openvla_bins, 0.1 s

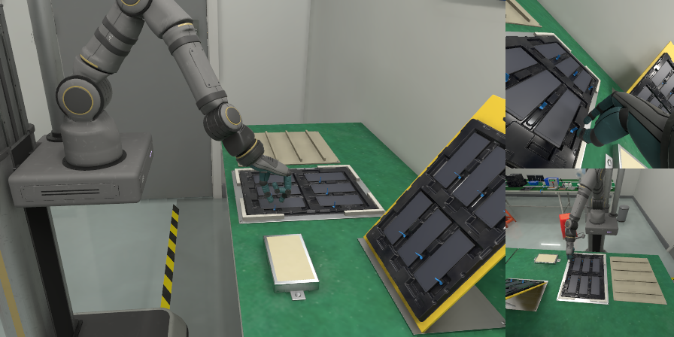R 53 67 956, 5 91 42, 100 -3 -5, 4, tips 13 27 105, 13 51 105, 5 37 62. Base. Camera 497, 1 -91 -42

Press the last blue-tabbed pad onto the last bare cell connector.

128 127 126 128 128 128 15 128 128 128 128 128 128 128 128 128 128 128 128
